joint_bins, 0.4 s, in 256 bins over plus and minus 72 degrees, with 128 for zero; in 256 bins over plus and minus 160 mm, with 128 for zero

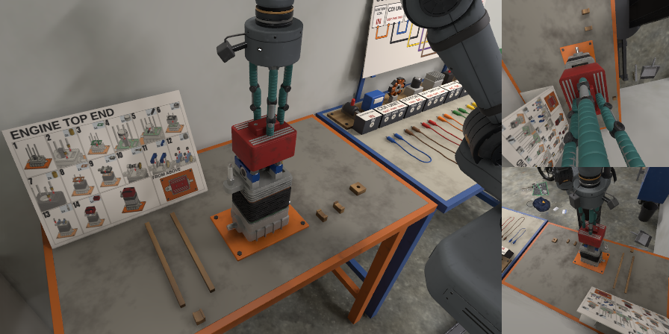R joints 12 -57 34 57 -36 109 69, 512 263 320, 0 -2 -100, -86 -51 1, 40. Torso joints 789. Base. Camera 32 593 684, 65 -39 -65, -50 -87 2

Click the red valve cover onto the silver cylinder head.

130 125 129 130 130 124 131 62 128 128 128 128
